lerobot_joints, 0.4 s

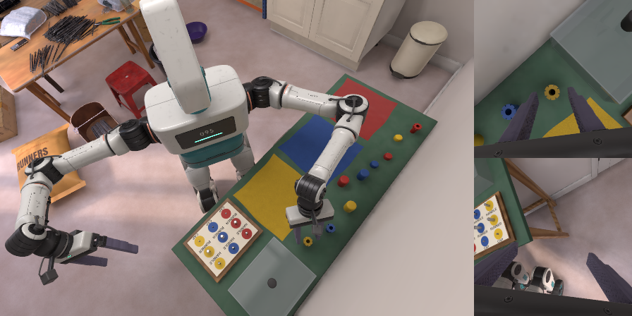R joints 111 86 -87 101 -67 95 -153, 410 -396 910, 19 35 -92, -6 -93 -37, 128. L joints 104 45 -95 100 -95 80 -132, 552 201 841, 34 -4 -94, -14 -99 -1, 55. Torso joints 185. Base. Camera 624 16 1702, -45 6 -89, 32 94 -10
{"right_j1.pos": 111.4, "right_j2.pos": 85.5, "right_j3.pos": -87.3, "right_j4.pos": 101.2, "right_j5.pos": -67.1, "right_j6.pos": 95.4, "right_j7.pos": -153.0, "right_grip.pos": 100, "left_j1.pos": 103.7, "left_j2.pos": 44.8, "left_j3.pos": -94.6, "left_j4.pos": 100.0, "left_j5.pos": -94.6, "left_j6.pos": 80.1, "left_j7.pos": -132.0, "left_grip.pos": 43, "t1.pos": 185.3, "forward.pos": 0.0, "left.pos": 0.0, "turn_left.pos": 0.0}

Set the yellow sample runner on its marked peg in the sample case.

{"right_j1.pos": 111.4, "right_j2.pos": 85.5, "right_j3.pos": -87.3, "right_j4.pos": 101.2, "right_j5.pos": -67.1, "right_j6.pos": 95.5, "right_j7.pos": -153.0, "right_grip.pos": 100, "left_j1.pos": 101.5, "left_j2.pos": 44.1, "left_j3.pos": -96.4, "left_j4.pos": 98.3, "left_j5.pos": -96.5, "left_j6.pos": 76.8, "left_j7.pos": -131.8, "left_grip.pos": 43, "t1.pos": 185.0, "forward.pos": -0.1, "left.pos": -0.1, "turn_left.pos": 0.0}
